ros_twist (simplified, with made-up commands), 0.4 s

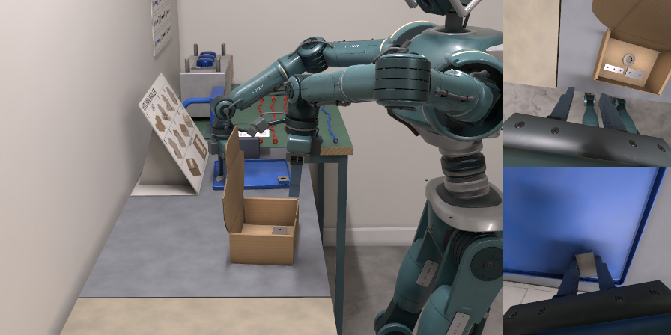R 567 -354 17, 0 0 -100, -39 92 0, 27. L 391 205 200, 9 -1 -100, -10 -100 0, 45. Base. Camera 464 1557 727, 1 -94 -34, -100 -1 -2

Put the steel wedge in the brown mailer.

right_twist: {linear: {x: -0.020, y: 0.023, z: 0.188}, angular: {x: 0.00, y: -0.01, z: 0.29}}
right_gripper: {position: 0.000}
left_twist: {linear: {x: 0.000, y: 0.000, z: 0.000}, angular: {x: 0.00, y: 0.00, z: 0.00}}
left_gripper: {position: 0.045}
cmd_vel: {linear: {x: 0.000, y: 0.000}, angular: {z: 0.000}}
